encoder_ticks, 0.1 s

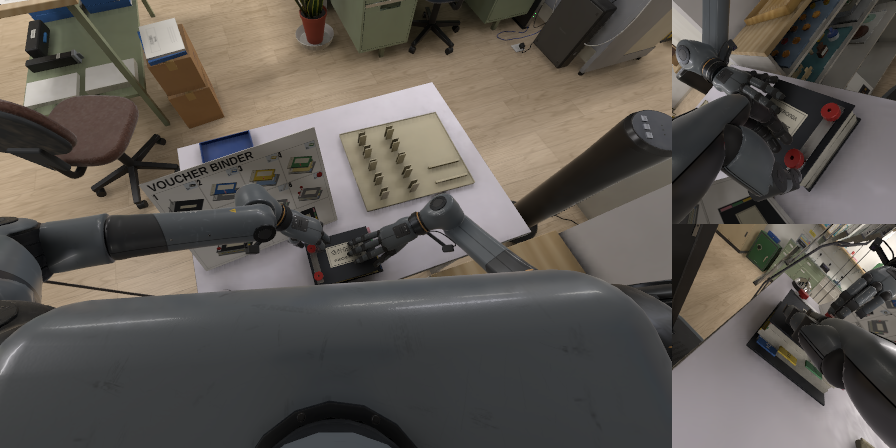R joints -1 34 -30 68 -88 69 58, 323 -156 726, -2 24 -97, -25 94 24, 28, tips 58 103 74, 33 142 96, 6 153 101, -22 145 97. L joints 34 54 -82 115 67 -36 -39, 330 54 801, -1 0 -100, 17 98 0, 31, tips 17 -24 123, 26 -71 124, 6 -71 124, -13 -40 66. Torso joints 771. Base. Head -4 68. Camera 105 -3 1500, 38 -3 -93, -7 -100 0
2032,2438,1708,2826,1051,2831,2707,28,58,103,74,33,142,96,6,153,101,-22,145,97,2439,2664,1111,3360,2813,1638,1607,31,17,-24,123,26,-71,124,6,-71,124,-13,-40,66,771,0,0,2048,2005,2821

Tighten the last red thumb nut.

2035,2444,1695,2833,1015,2805,2735,13,58,104,74,33,141,99,5,129,121,-22,145,97,2432,2648,1105,3333,2814,1649,1591,30,17,-22,124,26,-72,125,6,-72,125,-13,-41,66,770,0,0,2048,2005,2821
